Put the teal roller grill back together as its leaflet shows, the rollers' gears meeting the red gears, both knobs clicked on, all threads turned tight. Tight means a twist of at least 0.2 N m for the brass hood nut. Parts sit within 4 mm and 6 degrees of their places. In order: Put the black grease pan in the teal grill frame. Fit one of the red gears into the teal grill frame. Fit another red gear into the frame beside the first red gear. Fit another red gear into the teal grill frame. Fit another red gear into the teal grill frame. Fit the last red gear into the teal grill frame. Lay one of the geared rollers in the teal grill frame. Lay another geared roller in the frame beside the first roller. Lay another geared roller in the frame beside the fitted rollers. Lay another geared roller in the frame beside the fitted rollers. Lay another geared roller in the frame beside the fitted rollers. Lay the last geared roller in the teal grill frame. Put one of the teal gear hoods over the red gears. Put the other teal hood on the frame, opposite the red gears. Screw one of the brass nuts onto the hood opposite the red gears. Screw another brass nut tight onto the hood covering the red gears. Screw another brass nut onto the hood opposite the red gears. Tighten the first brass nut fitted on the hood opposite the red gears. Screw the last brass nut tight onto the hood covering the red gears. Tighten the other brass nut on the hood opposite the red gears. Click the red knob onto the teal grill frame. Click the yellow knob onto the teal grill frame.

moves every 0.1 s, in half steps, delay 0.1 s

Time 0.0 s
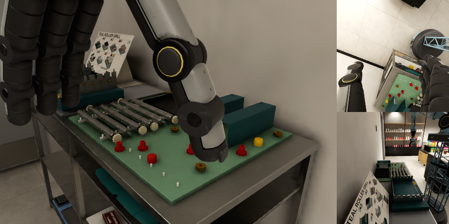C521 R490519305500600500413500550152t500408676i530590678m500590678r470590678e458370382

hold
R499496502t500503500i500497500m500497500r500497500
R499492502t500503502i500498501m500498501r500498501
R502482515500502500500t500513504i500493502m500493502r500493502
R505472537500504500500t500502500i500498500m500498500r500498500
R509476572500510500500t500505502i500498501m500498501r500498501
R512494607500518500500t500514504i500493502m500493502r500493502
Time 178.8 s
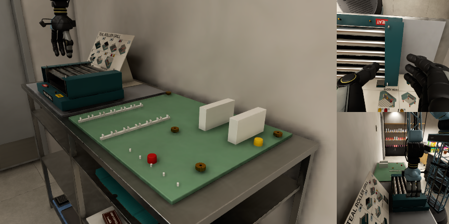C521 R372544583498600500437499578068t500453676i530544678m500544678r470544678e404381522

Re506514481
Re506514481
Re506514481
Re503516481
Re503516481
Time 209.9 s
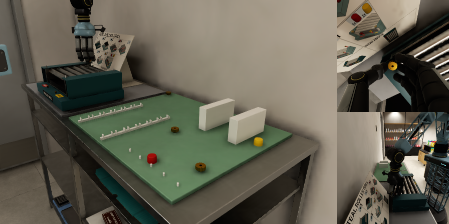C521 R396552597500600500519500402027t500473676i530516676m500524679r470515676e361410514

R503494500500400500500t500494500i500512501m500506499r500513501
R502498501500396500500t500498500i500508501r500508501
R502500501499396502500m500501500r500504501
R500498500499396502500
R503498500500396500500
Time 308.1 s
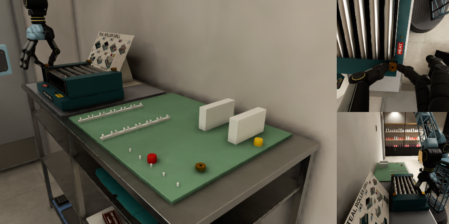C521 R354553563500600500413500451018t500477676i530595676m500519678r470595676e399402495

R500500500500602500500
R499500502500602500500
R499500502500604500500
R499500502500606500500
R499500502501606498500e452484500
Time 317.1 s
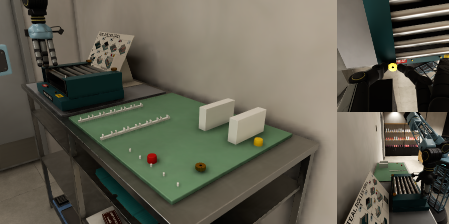C521 R354553563500600500548500412021t500477676i530619662m500521678r470624658e420417495

R500500500500506500500i500493505r500491507
R500500500500516500500t500509497i500495504m500485495r500492506e499500502
R500500500500542500500i500497502r500492506
R500500500500568500500i500499500r500492505
R498498499500586500500i500499501r500492505
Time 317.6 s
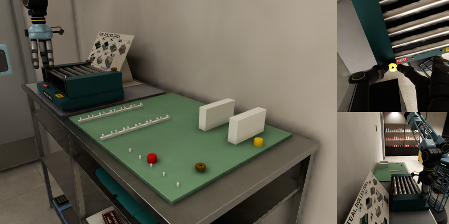C521 R354553563500600500522500402019t500477675i530609670m500520678r470610668e417415495

R498498499500594500500i500496502r500492505
R500500500500598500500i500494503m500486495r500492505
R500500500500600500500i500496502r500492504
R498500499500600500500i500495503
R498500499500602500500i500494503e453470499
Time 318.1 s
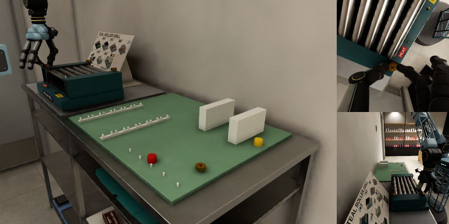C521 R354553563500600500439500421019t500477676i530603672m500520678r470598675e404405495

R499500502500602500500i500495502r500496502
R500500500500604500500
R499498502500604500500i500497501
R499500502500604500500
R499500502500606500500
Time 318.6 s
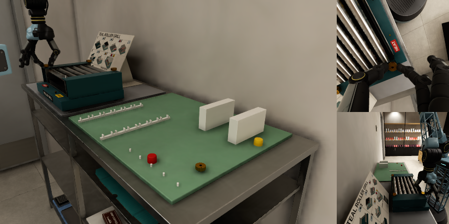C521 R354553563500600500400500502019t500477676i530597675m500519678r470595677e391398495

R499500502500608500500
R499500502500608500500
R500500500500608500500
R500500500501608498500
R500500500501608498500
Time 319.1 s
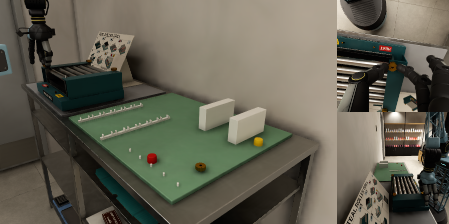C521 R354553563500600500445500584019t500477676i530596676m500519678r470595677e376394494

R500500500500610500500
R500500500500610500500
R500500500500610500500
R500500500500610500500e456494499
R500500500500610500500
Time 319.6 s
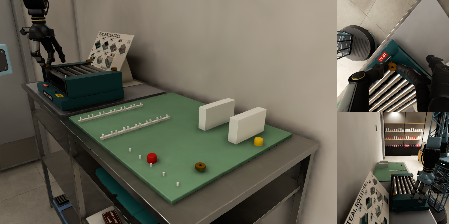C521 R354553564500600500540500592019t500477676i530596676m500519678r470595677e363392494

R500500500501608498500
R500500500501608498500
R498500499500610500500
R501500498500610500500
R498500499500610500500
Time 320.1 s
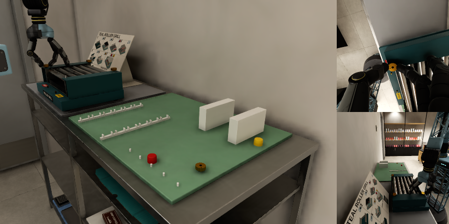C521 R354553563500600500599500517019t500477676i530596676m500519678r470595677e351391494

R498500499500610500500
R498500499498610499500
R498500499498610499500
R498500499498610499500
R500500497501608498500e455508500
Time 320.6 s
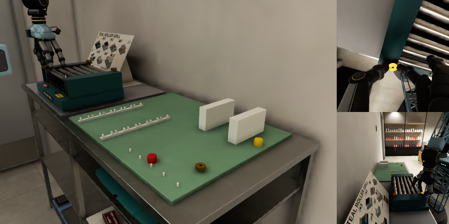C521 R354553563500600499568500427019t500478675i530596676m500520678r470595677e337393495

R498500499501608498500
R498500499500602500500
R497502497500592500500
R498502499498562499500
R498500499498532499500e470510500
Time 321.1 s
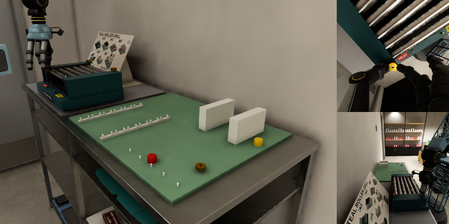C521 R354553563500600500492500400019t500478675i530596676m500520678r470595677e327395495

R498500499500512500500
hold
hold
hold
Rt500504499m500493498
R498498499t500499500m500499500
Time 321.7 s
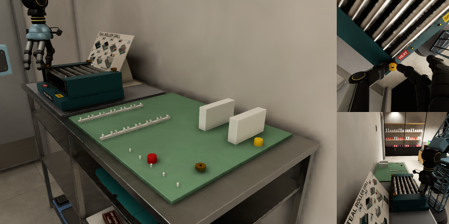C521 R354553563500600500486500401019t500478676i530596676m500520678r470595677e325396494

Rm500501500
hold
R498500499500492500500t500499500m500501500
R500498500500480500500m500501500
R501496498500452500500t500495500i500502499m500506500r500502499
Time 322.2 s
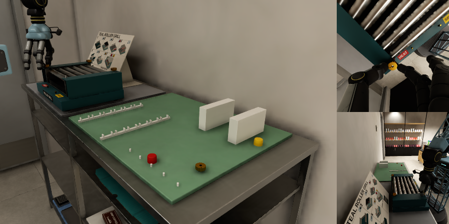C521 R353553563500600500493500400023t500475676i530596676m500522678r470595677e325395494

R503494500500424500500t500492500i500515492m500507500r500516491
R503494500500404500500t500494500i500517491r500519489
R502494501500394500500i500516490r500519488
R502496501500392500500i500515489r500515489
R502498501499392502500i500512490m500501500r500512491
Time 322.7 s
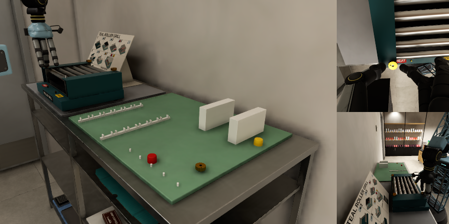C521 R354552563500600500569500427036t500469676i530615665m500528678r470616664e337392493

R502498501499392502500i500509493
R500500500500390500500i500505496r500504496
R500500500500390500500r500501499
R500500500500390500500r500501499
R502500501500392500500
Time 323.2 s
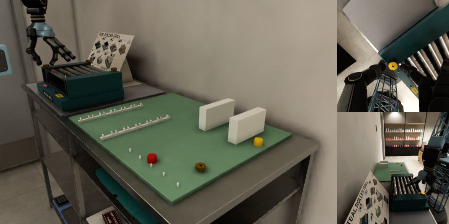C521 R354552564501600500598499518036t500469676i530625657m500529678r470624657e349391493

R500500500499392502500
R498498499499392502500
R500500500499392502500
R501500498500390500500
R500500500500390500500
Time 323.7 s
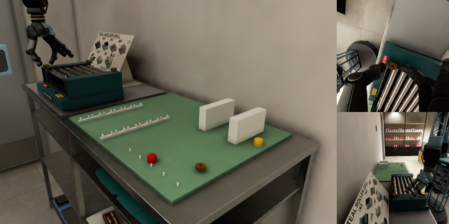C521 R354552564501600500540500592036t500469676i530625657m500529678r470625657e361391493

R498500499499392502500
R500500500499392502500
R501500498499392502500
R501500498500392500500e559510499
R500500497500392500500
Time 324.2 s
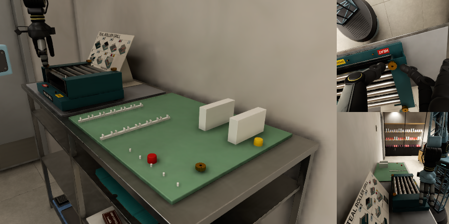C521 R353552563501600500446500584036t500469676i530625657m500529678r470625657e374393493

R501500498499392502500
R500500500499392502500
R500500500499394502500
R501500498500394500500
R501500498500394500500
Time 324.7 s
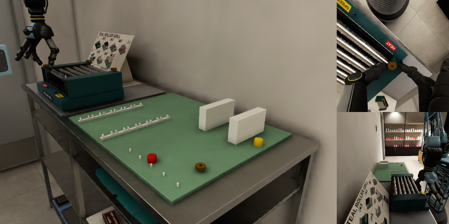C521 R353552563500600500400500503037t500469676i530625657m500529678r470625657e388397493

R501500498500396500500
R500502500499398502500
R501502498499398502500
R501500498500398500500
R500500500500398500500
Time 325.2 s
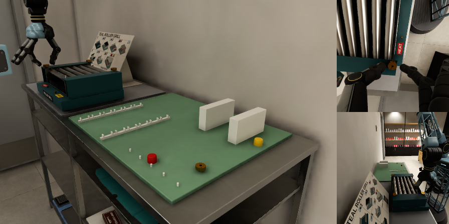C521 R354552563500600500438500421037t500469676i530625657m500529678r470625657e402403494

R500500500500400500500
R502504501500402500500e557540505
R503504500500402500500
R501506498500408500500
R500508500500418500500
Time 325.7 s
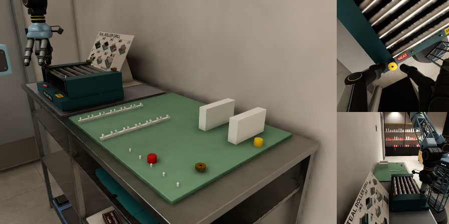C521 R354552563500600500522500402037t500469676i530625657m500529678r470625657e416413495

R499506502500444500500
R502502501500470500500
hold
R498500499500498500500
hold
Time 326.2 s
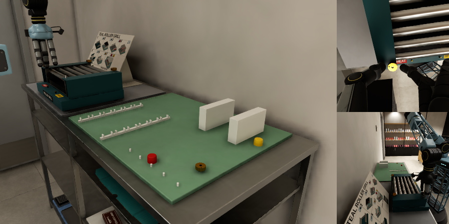C521 R354553563500600500548500412037t500469676i530625657m500529678r470625657e419416495

hold
Rt500502500m500498500
Rt500505500m500494500
hold
Rt500505500m500494500
Rt500505500m500494500
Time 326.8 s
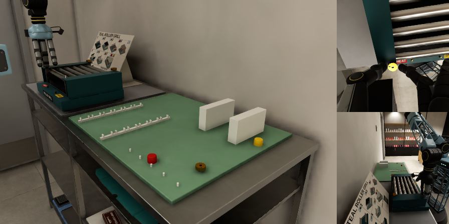C521 R354553563500600500548500412026t500473676i530625657m500523678r470625657e419416495

Rt500505500m500494500
Rt500505500m500499500
Rt500502499m500495498r500499501
Rt500505498i500497503m500489496r500495505
Rt500509496i500492507m500484493r500493506
Ri500491508m500484494r500493506
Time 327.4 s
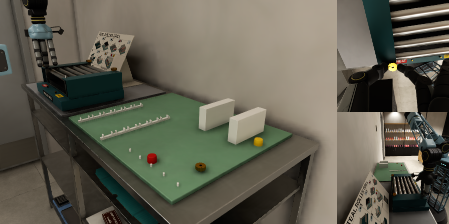C521 R354553563500600500548500412020t500476676i530622659m500520678r470621660e419416495

R500500500500506500500t500510497i500491507r500492506
R500500500500516500500i500491507r500492506
R500500500500542500500i500492505r500492506
R498500499500568500500i500493505r500492505
R498500499500588500500r500492505
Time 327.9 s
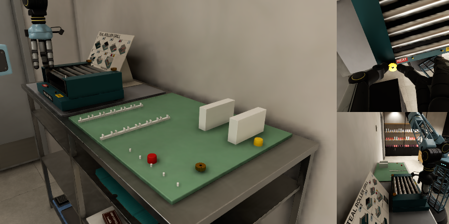C521 R354553563500600500521500402019t500477676i530609670m500520678r470610669e415413495

R498500499500596500500i500495503r500495503e457470500
R498500499500598500500i500499501r500494503
R498500499500600500500
R497500500500602500500i500499500r500496502
R499500502500602500500i500500499r500496502
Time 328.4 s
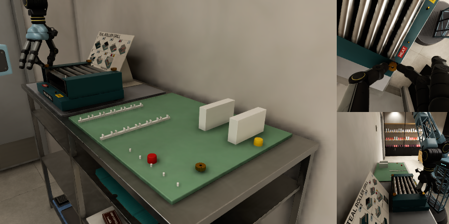C521 R354553563500600500438500422019t500477676i530606671m500520678r470601674e402404495

R500500500500602500500i500499500r500496502
R499500502500604500500i500496502
R499500502500606500500i500493504r500497501
R499500502500606500500
R499500502500606500500
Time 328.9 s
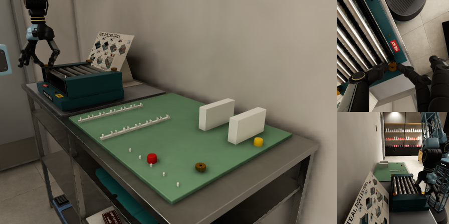C521 R354553563500600500400500504019t500477676i530600674m500520678r470596676e388397495

R499500502500606500500
R499500502500608500500
R500500500500610500500
R500500500501610498500
R500500500501610498500
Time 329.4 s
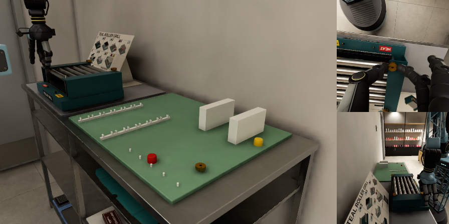C521 R354553563500600500447500585019t500477676i530599675m500520678r470595676e374393494

R500500500500610500500
R500500500502610501500
R500500500500608500500
R500500500501608498500
R500502500500610500500
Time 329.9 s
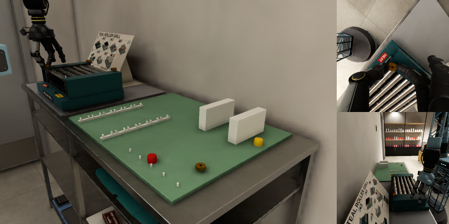C521 R354554564500600500542500591019t500477676i530599675m500520678r470595676e361392494

R500500500500610500500e456498501
R501500498500610500500
R501502498501610498500
R498502499501610498500
R498500499498608499500
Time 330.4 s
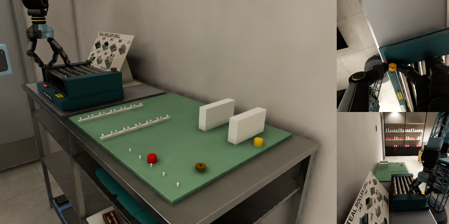C521 R354554563500600500599500514019t500477676i530598675m500520678r470595676e348391494

R498500499498604499500
R498502499500592500500
R500502497500564500500
R498502496500534500500
R498502499500512500500
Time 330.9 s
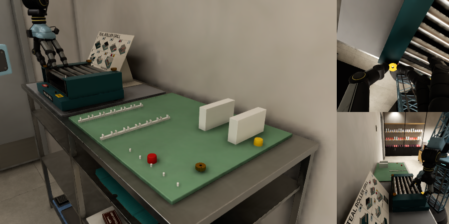C521 R354553563500600500586500449018t500478676i530598675m500520678r470595676e339392495

hold
hold
R498500499498498499500t500504499m500492498
Rt500501500m500499500
Rt500499500m500501500
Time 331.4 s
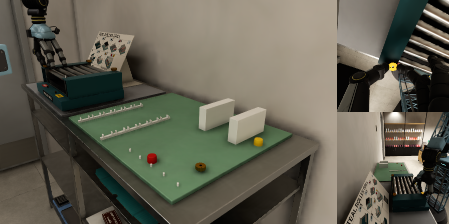C521 R354553563500600500585500447019t500478676i530598675m500521678r470595676e339392494

hold
R501500498500494500500t500499500m500500499
R501500498500482500500t500498500m500501500
R500498500500454500500t500494500i500502499m500505500r500502499
R502498501500428500500t500491500i500514492m500508500r500515492
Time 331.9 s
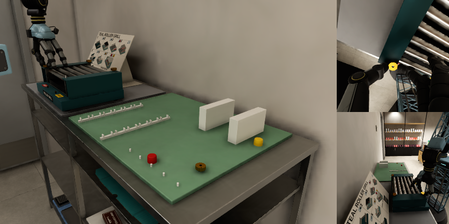C521 R354553563500600500592499461024t500475676i530599675m500523678r470596676e341392494

R502500501500414500500i500516490m500506500r500517491
R500504500500416500500t500496500i500514491r500516490
R500504500499442502500i500510492r500515489
R500504500500470503500i500511491r500512490
R501502498502488501500r500509492
